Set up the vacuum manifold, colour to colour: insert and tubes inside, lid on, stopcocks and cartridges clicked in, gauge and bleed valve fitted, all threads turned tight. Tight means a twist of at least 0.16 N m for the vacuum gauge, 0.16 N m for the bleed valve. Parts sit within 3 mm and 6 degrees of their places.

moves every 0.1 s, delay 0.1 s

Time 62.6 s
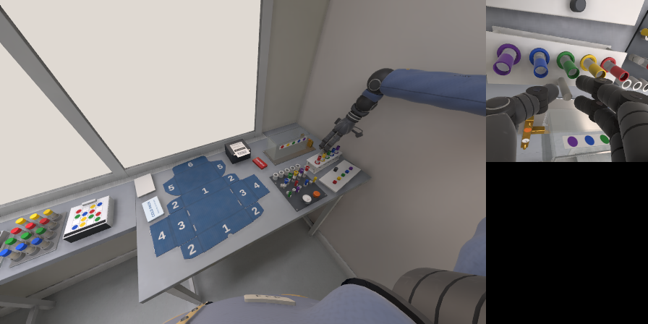C545 R615643414468595500425475439021t500478676i515521678m485521678e673537311

hold
hold
Ri500504500
Rt500515499m500480493
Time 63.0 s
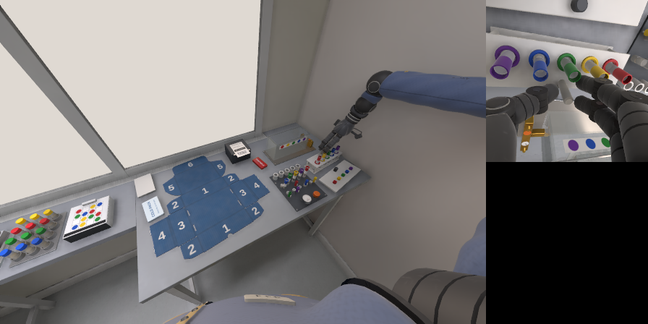C545 R615644414468595500425475439021t500478676i515521678m485521678e673538311

hold
Rm500482493
Rt500515496m500479490
Rt500520492
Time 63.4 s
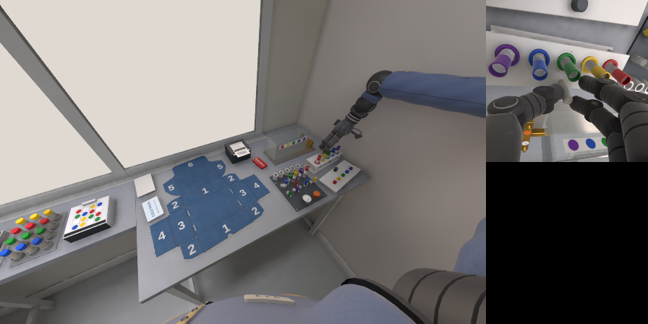C545 R615644414468595500425475439012t500485677i515524678m485514677e673537311

Rt500525488
Rt500528484
Rt500529482
Rt500529481
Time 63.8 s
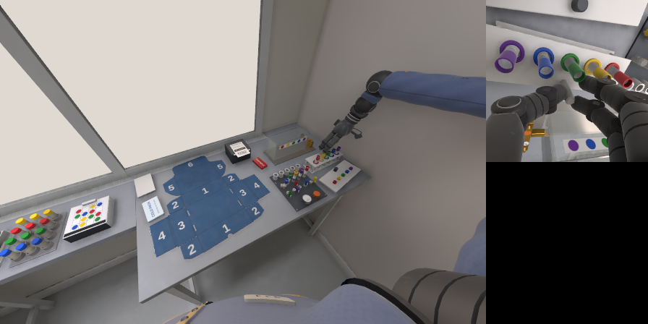C545 R615644414468595500425475439008t500490676i515525678m485517677e673537311

hold
hold
hold
R499491499
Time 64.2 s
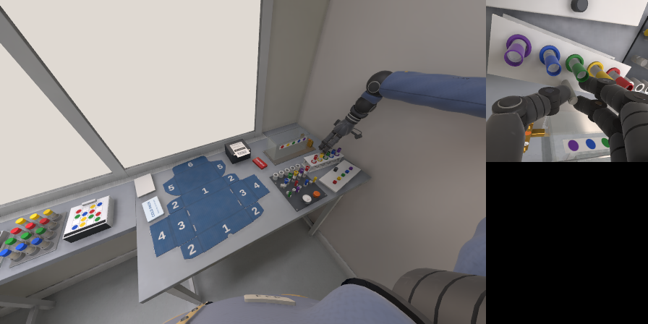C545 R615644414468595500425475439006t500494674i515525678m485519677e673538311

R499482499e500494499
R499470498e499489499
R498460499500500500500e498487500
R494452502e496484502
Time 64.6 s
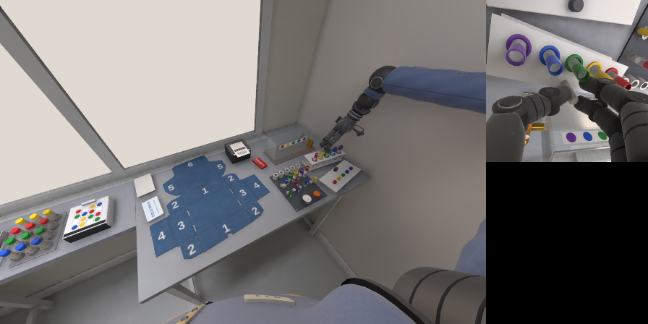C545 R615638414468595500425475439006t500495673i515525678m485520678e674535309

R488451505500499500500
R477455512499498500500
R467463519499497499500
R458472524499497499500e469479535
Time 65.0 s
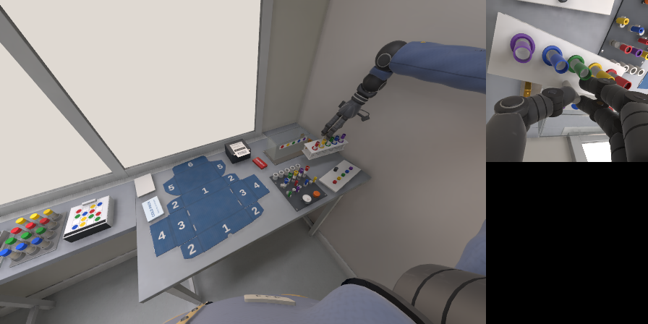C545 R611619417467595501426475438001t500501669i515525678m485523680e671528312

R455478524499497499500e466474534
R454483524500496500500e463476535
R454486525500496500500e463483534
R455491525500496500500e462491535
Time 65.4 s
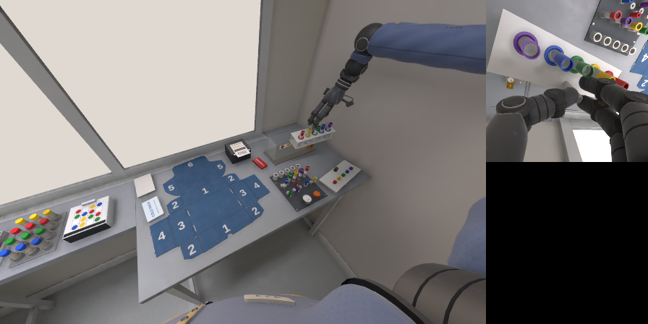C545 R593610428468595498429475435000t500503668i515525678m485525680e658517326

R457494524500497500500e462493533
R463497521500497500500
R469499516
R479501510501499500500
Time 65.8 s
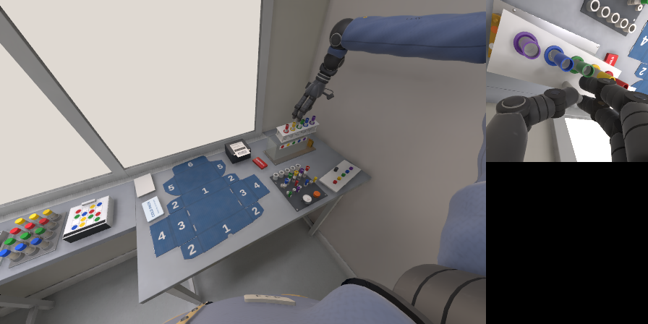C545 R576608438469595495432474431000t500503668i515525678m485525680e643513339

R488501505501499500500
R494500501
hold
hold
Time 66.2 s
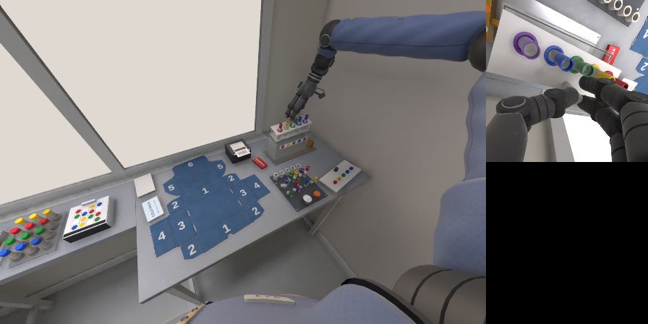C545 R570609442469595495433475430000t500503668i515525678m485525680e638513343

hold
R500499499499502500500
R501500499498503501500
R502500500497504502500
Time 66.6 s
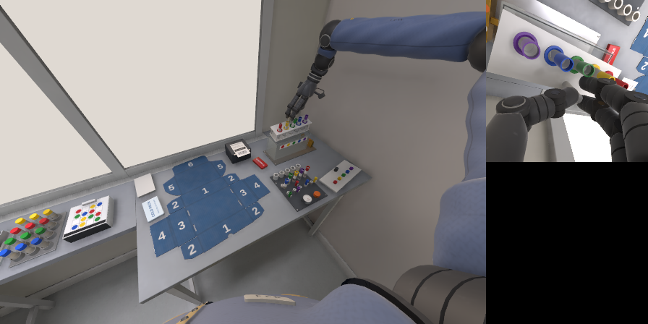C545 R570609442469595495433474431000t500503668i515525678m485525680e638514343

R503500500496505502500
R503500500496505502500
R502500499496504501500
R502500500496504501500
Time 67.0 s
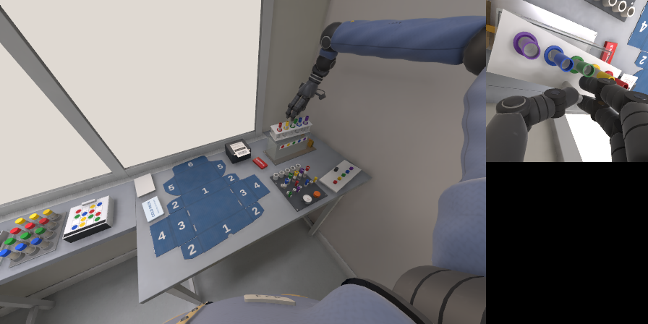C545 R572610443466594493429469437000t500503668i515525678m485525680e638516344

R501500500496505502500
R502500500496505502500
R503500499496504502500
R502500499497504501500e494501505
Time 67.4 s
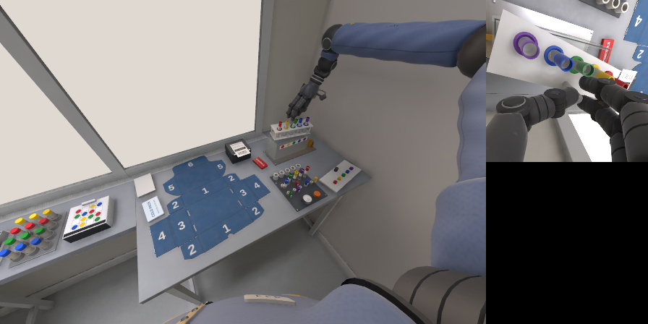C545 R573611443463592490426464444000t500503668i515525678m485525680e637517345

R501499500497504501500
R500498499
hold
R499498498
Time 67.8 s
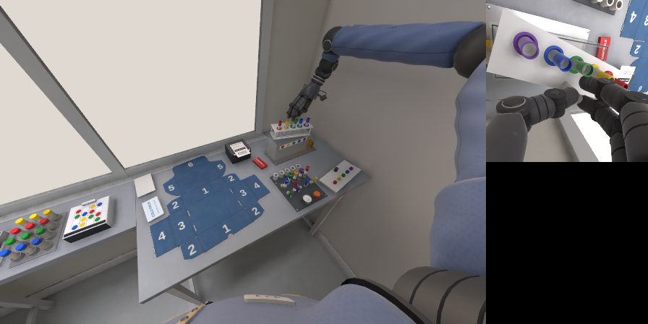C545 R574612443460591488424460449000t500503668i515525678m485525680e636518346

Re495499503
hold
hold
hold
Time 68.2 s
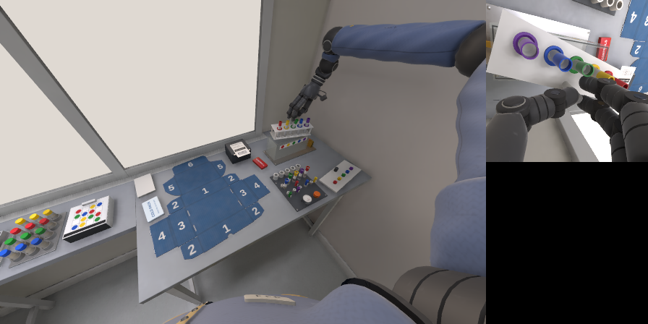C545 R574612443461591488424460449000t500503668i515525678m485525680e636517346

hold
R499501499
R499503499
R499504499499500500500
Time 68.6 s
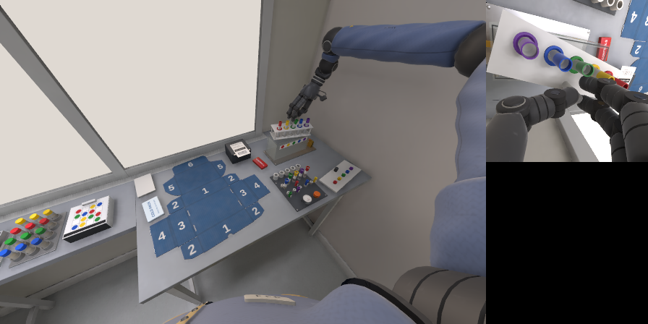C545 R574613444461591488424460449000t500503668i515525678m485525680e636517346

R499503499
R499501498
hold
hold
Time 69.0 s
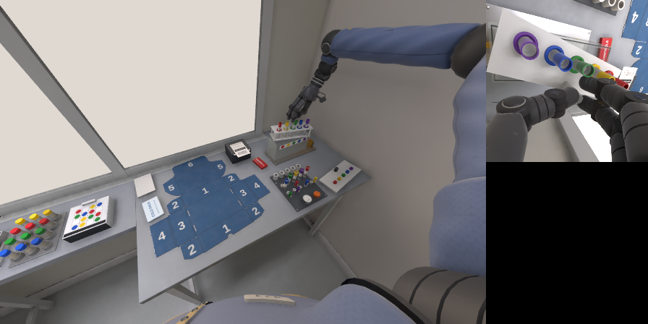C545 R574614444460591487424460449000t500504667i515525678m485525680e635518347

hold
Rt500490506i500501500m500498499
Rt500477508m500505500
Rt500475508m500506500
Rt500477505
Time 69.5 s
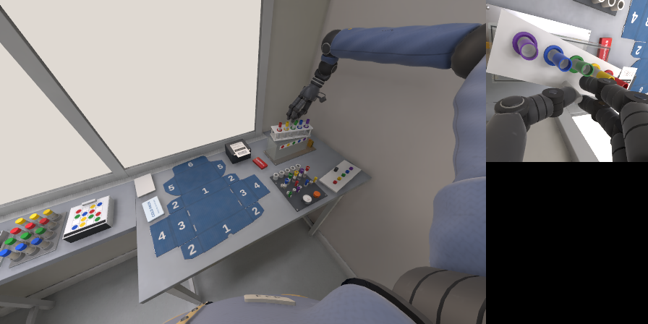C545 R574614444460591487424460449008t500495672i515526678m485526680e635518347

R499499499t500485502m500501499
Rt500495501m500498499
Rt500501500m500498498
Rt500503500
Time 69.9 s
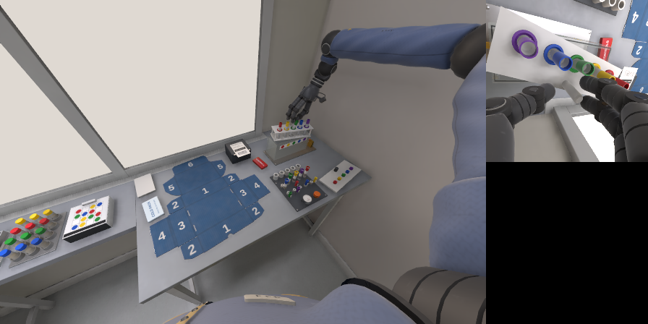C545 R574615444460591487424460449033t500472677i515526678m485530680e635518347

Rt500502500
R499498498
Rt500501500
hold
Rt500502500i500495500m500496500
R498498498501501500500t500502500m500495500
R498498497502503499500m500495500
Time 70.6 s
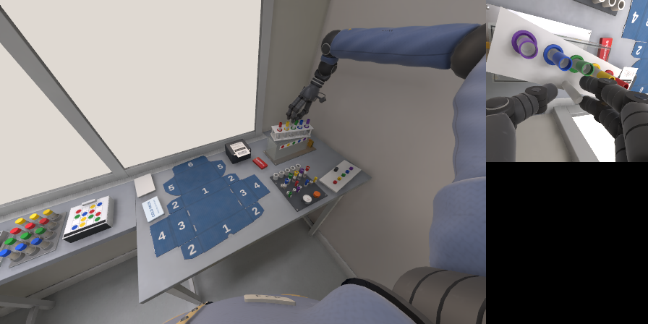C545 R574615444460591487424460449028t500476676i515525678m485528678e635518347

R498498496502505498500m500495500
R498497496502505498500t500504499i500496499m500497499
R498497497503505499500t500509497i500492498m500494498
R498497497503505499500t500499500i500500499m500498500
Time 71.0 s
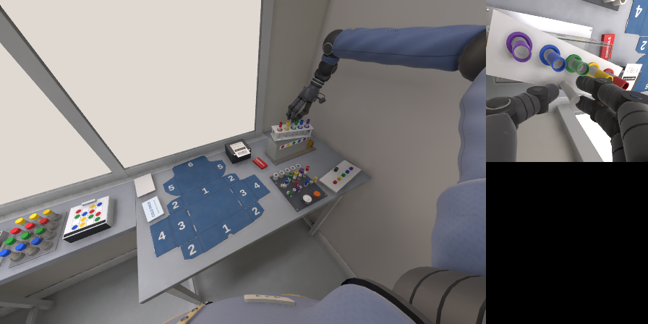C545 R573615443462592491420463452021t500479676i515521678m485522678e639519344

R498498496503505499500i500503500
R497498496503505498500t500495502i500504501
R497497497503505498500
R497496497502506499500
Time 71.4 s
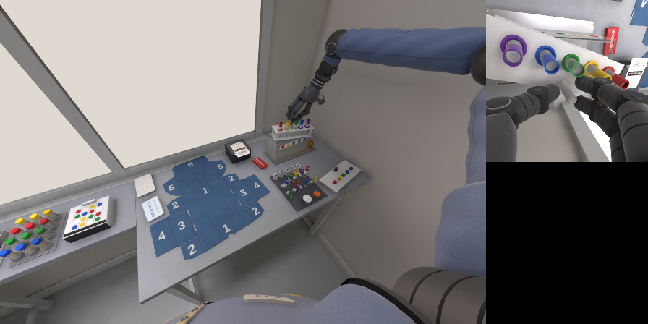C545 R573614442464593498416466457019t500478676i515520678m485521678e644520341

R498497497502506499500
R498498496503505499500
R498498497503505498500
R498497497503505498500
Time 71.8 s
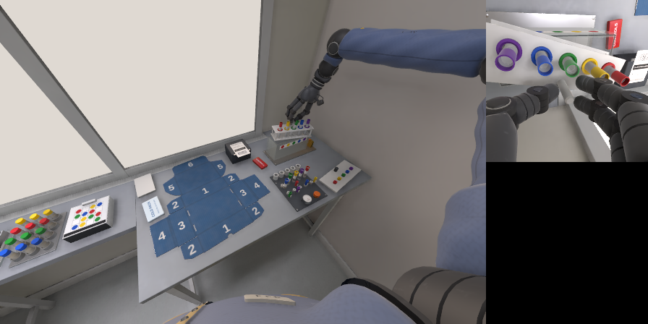C545 R572614442466594504412469463020t500478677i515521678m485521678e647521338

R496497497502505499500
R497498496502505499500
R498498496502504499500
R499498497502503499500
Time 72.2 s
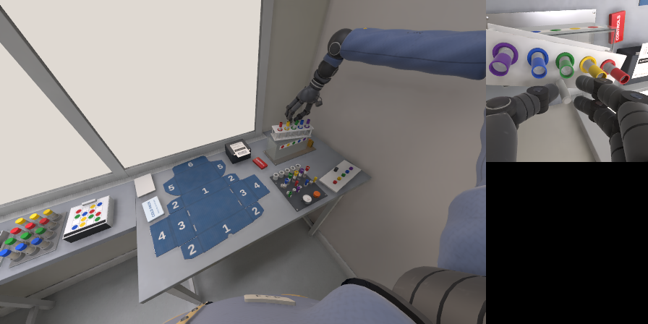C545 R571614441468594510409473468020t500478677i515521678m485521678e650522336

R499498498501502499500
hold
hold
R499491499t500502500i500498500m500498500e498495500
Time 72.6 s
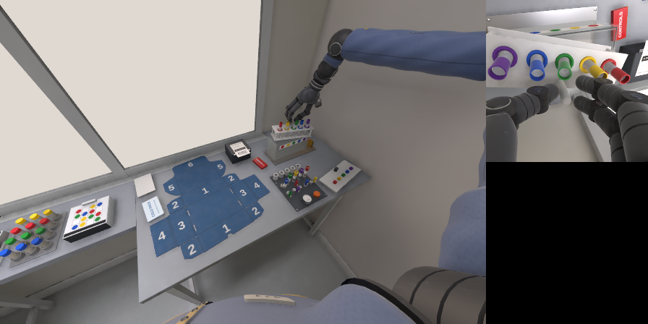C545 R571614441470595512408474471020t500478677i515521678m485521678e651522335

R499484498t500504498i500497499m500497499
R499480497501498500500t500502500i500498500m500498500
R500481497501495499500t500505498i500497499m500496499
R503487496503488498500t500509497i500493498m500493498
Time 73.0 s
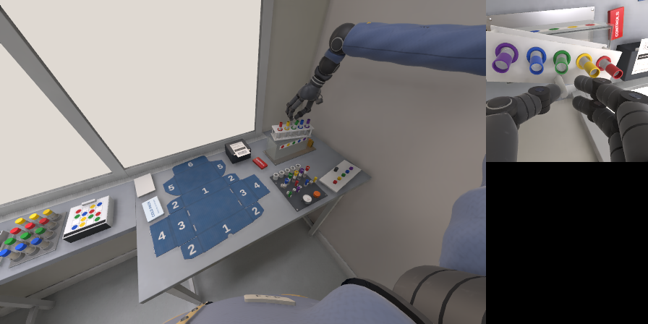C545 R571609441469594512408474470015t500481676i515518678m485518678e651519334

R504494494504479496500t500499501i500501501m500501501
R506498491506471495500m500503501
R506497490507466494500t500494502e495488500
R507498489507466494500i500501500e495488500
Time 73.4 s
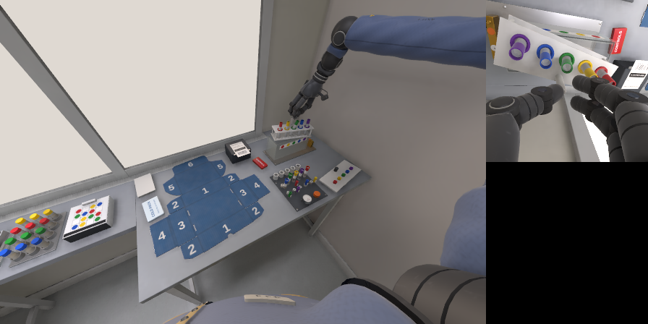C545 R573606439471595510419481444012t500483676i515517678m485517678e650515333

R505497490507468494500e494488501
R505498492505474495500e495492501
R503500494504480496500e495494502
R500507496502488498500
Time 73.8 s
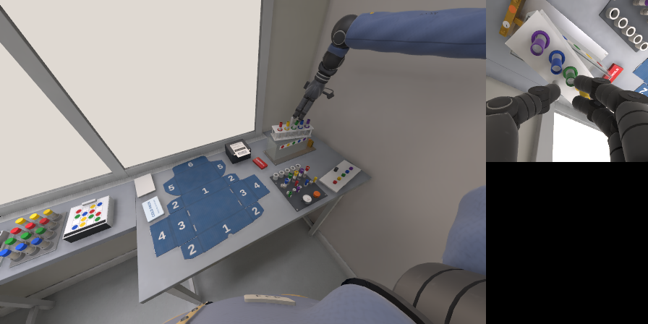C545 R576606435475597506452493413016t500480676i515518678m485518678e649510333

R496513498501494499500
R496515499
R496512499
R497505499
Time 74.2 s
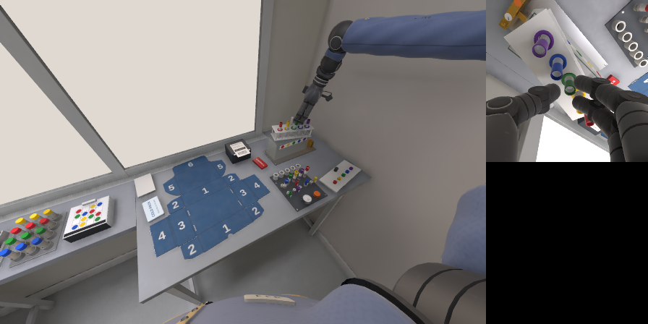C545 R576611434476597505462495407016t500480676i515518678m485518678e648511334

hold
hold
hold
Rt500504500i500496500m500496500
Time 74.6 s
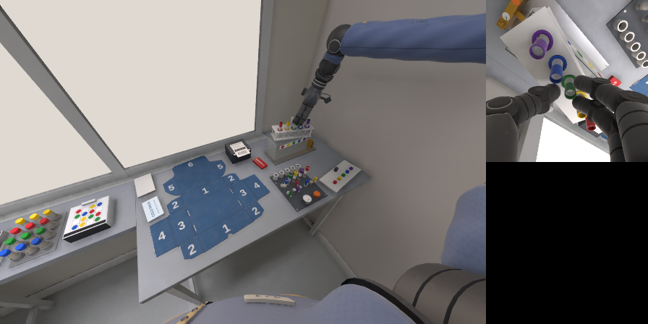C545 R576612435476597505462495408016t500480676i515518678m485518678e648512334

Rt500505500i500495500m500495500
Rt500505500i500495500m500495500
Rt500505500i500495500m500495500
Rt500505500i500495500m500495500
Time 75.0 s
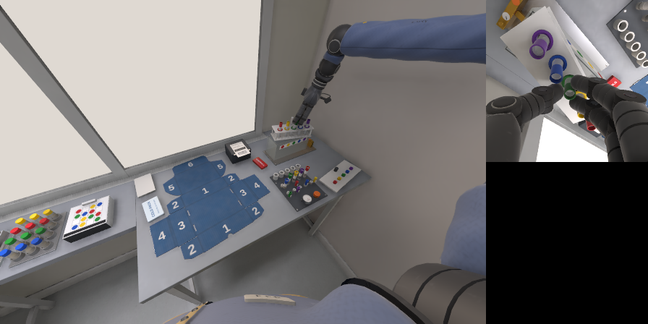C545 R576612435476597505462495408007t500485677i515514678m485514678e648512334

Rt500499500i500499500m500495500
Rt500502499i500498499m500499499
Rm500499499
Rt500504499i500497499m500499499
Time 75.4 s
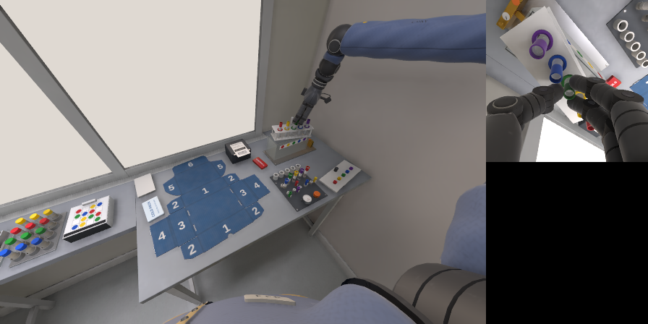C545 R576612435476597505462495408004t500485677i515512678m485511678e648512334

R499498499500500499500
R498498499500500498500
R497498499500500497500
R497498499500500497500
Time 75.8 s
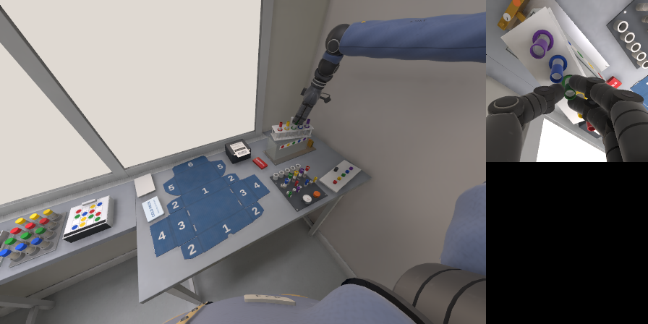C545 R575612435478597505462496408003t500486677i515512678m485512678e647511335

R497498499499500497500
R498498499499500496500
R498498499500500496500
R497498499500500497500
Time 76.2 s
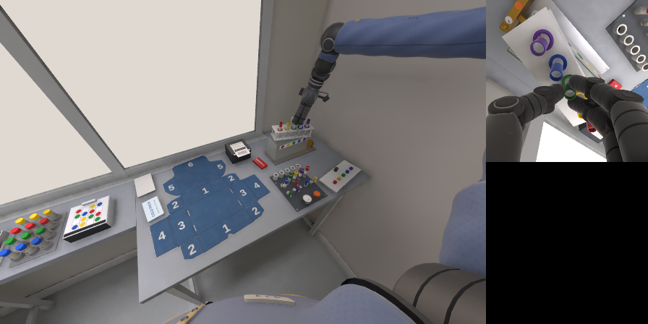C545 R575612435482598504462497408003t500486677i515512678m485512678e644510337

R497498499500500497500
R497498499499500497500
R497498499499500497500
R497498499500500497500
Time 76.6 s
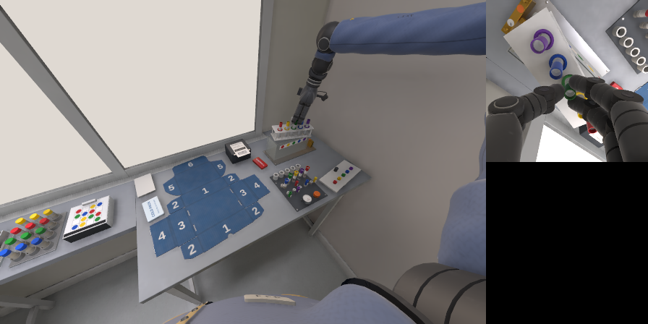C545 R574612435486599503462497408003t500486677i515512678m485512678e641508339

R497497499500500496500
R498497499499500496500
R497498499499500497500
R497499499500500497500
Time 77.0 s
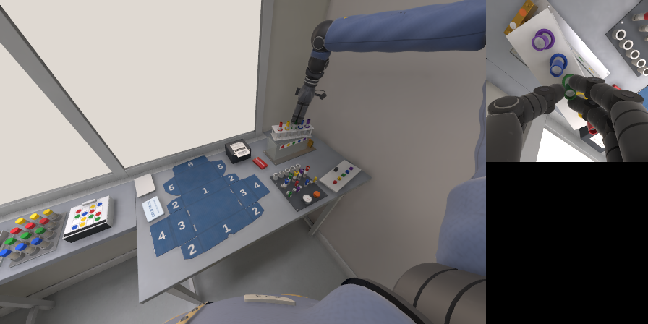C545 R574612435491600502462498408003t500486677i515512678m485512678e638506341

R498498499500500497500
R498497499499500497500
R497498499499500496500
R497498499500500496500
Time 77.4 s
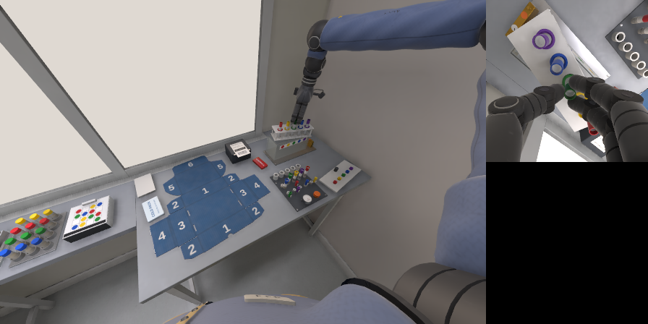C545 R574612435495600501462499408003t500486677i515512678m485512678e634505342

R497498499500500497500
R498498499500500498500
R499498499500500498500
hold
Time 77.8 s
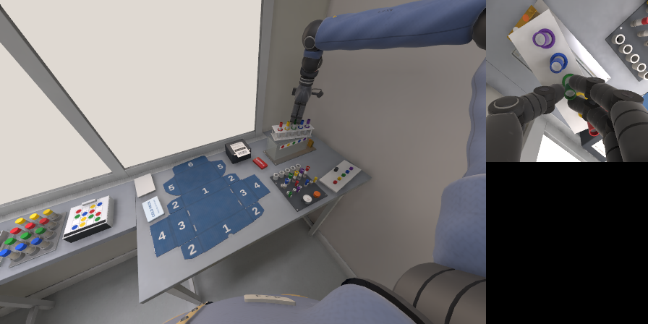C545 R573612435499600501462500408003t500486677i515512678m485512678e631503344

hold
hold
R499499498
R499500498
R499501498501500499500
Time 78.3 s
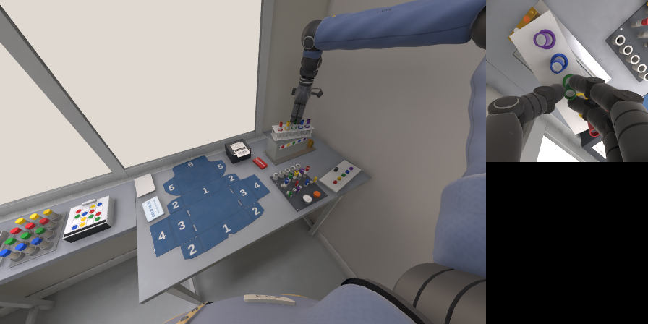C545 R573612435500600501462501408003t500486677i515512678m485512678e631503344

R499501498
hold
R499499498
hold
